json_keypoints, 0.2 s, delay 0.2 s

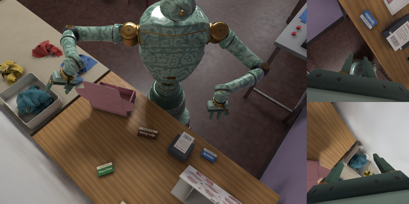R 367 -603 389, 19 -61 -77, 31 -70 64, 90. L 430 233 164, 22 0 -98, -1 -100 0, 30. Base. Camera 996 -135 1334, -50 1 -86, 3 100 0
{"right": {"points": [343.2, -529.6, 481.5, 349.5, -564.4, 354.5, 383.8, -641.3, 424.4]}, "left": {"points": [403.6, 233.4, 281.2, 429.5, 208.0, 164.1, 429.8, 258.1, 164.0]}, "base": [0.0, 0.0, 0.000]}

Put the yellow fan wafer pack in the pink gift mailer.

{"right": {"points": [341.0, -532.7, 480.7, 347.6, -567.1, 353.5, 381.9, -644.2, 423.3]}, "left": {"points": [401.5, 230.5, 282.0, 427.6, 205.6, 164.8, 427.9, 255.7, 164.9]}, "base": [9.3, 7.6, 0.035]}
